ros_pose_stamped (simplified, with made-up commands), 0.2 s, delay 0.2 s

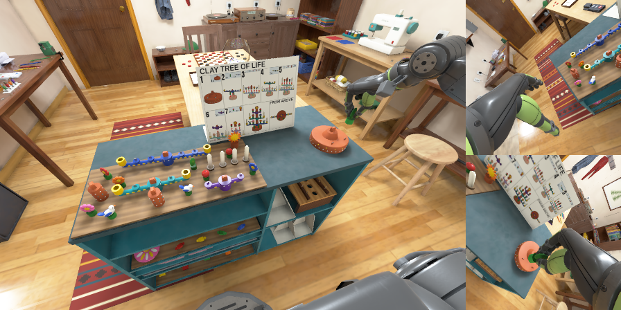R 458 -533 222, 6 -24 -97, 98 22 1, 0, tips 15 38 124, 23 53 126, 6 52 125, -10 43 56, -22 42 51. L 375 397 266, 1 0 -100, -100 0 -1, 96, tips 15 12 123, 21 -106 124, 4 -106 125, -13 -107 122, -28 -104 102. Base. Camera 97 -25 535, 67 -21 -71, -30 -95 0
right_pose: {position: {x: 0.4583, y: -0.5328, z: 0.2218}, orientation: {x: 0.621, y: 0.774, z: -0.074, w: 0.099}}
right_gripper: {position: 0.0000}
right_thumb: {thumb_x: 0.0151, thumb_y: 0.0377, thumb_z: 0.1244}
right_index: {index_x: 0.0233, index_y: 0.0532, index_z: 0.1260}
right_middle: {middle_x: 0.0058, middle_y: 0.0517, middle_z: 0.1253}
right_ring: {ring_x: -0.0102, ring_y: 0.0430, ring_z: 0.0560}
right_little: {little_x: -0.0220, little_y: 0.0422, little_z: 0.0507}
left_pose: {position: {x: 0.3754, y: 0.3970, z: 0.2663}, orientation: {x: -0.707, y: 0.707, z: -0.003, w: 0.005}}
left_gripper: {position: 0.0960}
left_thumb: {thumb_x: 0.0151, thumb_y: 0.0120, thumb_z: 0.1231}
left_index: {index_x: 0.0211, index_y: -0.1057, index_z: 0.1242}
left_middle: {middle_x: 0.0040, middle_y: -0.1062, middle_z: 0.1253}
left_ring: {ring_x: -0.0125, ring_y: -0.1069, ring_z: 0.1216}
left_little: {little_x: -0.0281, little_y: -0.1044, little_z: 0.1022}
base: {forward: 0.0000, left: 0.0000, turn_left: 0.000}

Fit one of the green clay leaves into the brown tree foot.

right_pose: {position: {x: 0.4366, y: -0.5365, z: 0.1781}, orientation: {x: 0.619, y: 0.776, z: -0.076, w: 0.098}}
right_thumb: {thumb_x: 0.0181, thumb_y: 0.0527, thumb_z: 0.1194}
right_index: {index_x: 0.0207, index_y: 0.0414, index_z: 0.1211}
right_middle: {middle_x: 0.0055, middle_y: 0.0465, middle_z: 0.1228}
right_ring: {ring_x: -0.0106, ring_y: 0.0425, ring_z: 0.0558}
right_little: {little_x: -0.0213, little_y: 0.0414, little_z: 0.0514}
left_pose: {position: {x: 0.3756, y: 0.3973, z: 0.2657}, orientation: {x: -0.707, y: 0.707, z: -0.003, w: 0.005}}
